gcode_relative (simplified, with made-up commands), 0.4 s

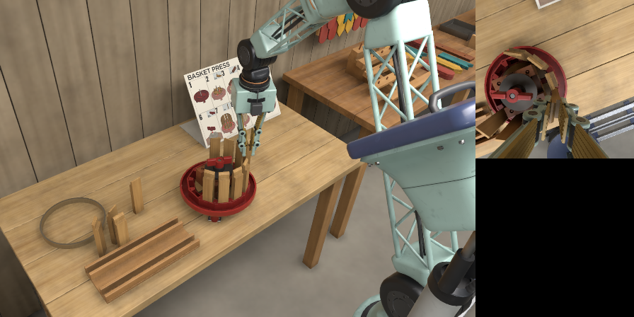R 704 -99 218, 0 0 -100, -51 -86 0, 15. Base. Camera -66 687 1096, 55 -53 -64, -66 -75 6

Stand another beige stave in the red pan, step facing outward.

G91 G1 X-1.2 Y0.2 Z-13.6 A0.0 B-0.1 C0.5 S0.0
